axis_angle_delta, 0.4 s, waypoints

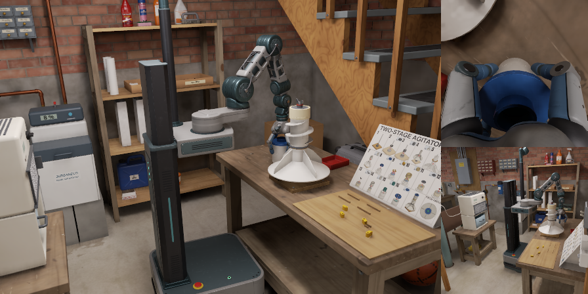R 488 97 64, 0 0 -100, -5 100 0, 93, tips 0 -55 157, 56 0 158, 0 57 158, -56 0 157. Base. Camera -402 -1599 712, 29 90 -31, 95 -32 -5

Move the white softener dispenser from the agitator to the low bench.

position: 0.1 -0.1 -0.5; rotation: 0.04 -0.91 -0.42 0.3; gripper: 9.5; thumb: 0.0 -0.2 0.0; index: 0.2 0.0 0.0; middle: 0.0 0.2 0.0; ring: -0.2 0.0 0.0
base: 0.0 0.0 0.0
